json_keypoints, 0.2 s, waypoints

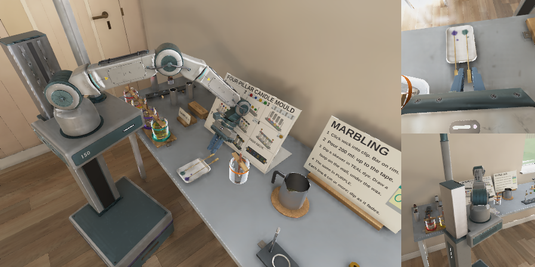R 461 335 61, -19 -62 -76, -95 30 -1, 17. Base. Camera 902 -256 784, -49 58 -65, 77 63 -2
{"arm": {"points": [483.4, 409.2, 152.1, 478.1, 329.1, 61.0, 443.0, 340.1, 60.7]}, "base": [0.0, 0.0, 0.000]}

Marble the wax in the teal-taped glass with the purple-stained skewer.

{"arm": {"points": [492.2, 407.3, 164.0, 488.2, 327.2, 72.9, 453.0, 337.7, 72.6]}, "base": [-0.1, 0.0, 0.000]}
